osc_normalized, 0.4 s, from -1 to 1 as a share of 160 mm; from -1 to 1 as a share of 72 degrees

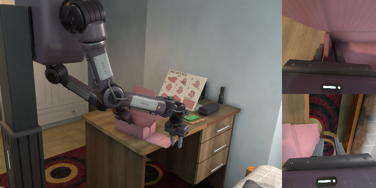R 524 -307 13, 17 3 -99, 18 -98 0, 30. L 491 54 24, 58 25 -77, 16 -97 -19, 29. Base. Camera -387 -986 610, 66 69 -29, 73 -68 4

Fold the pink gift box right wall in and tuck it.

[0.008, 0.034, 0.045, 0.000, 0.000, 0.000, 0.46, 0.000, -0.002, 0.000, 0.003, 0.000, 0.001, 0.47, 0.000, 0.000, 0.000]
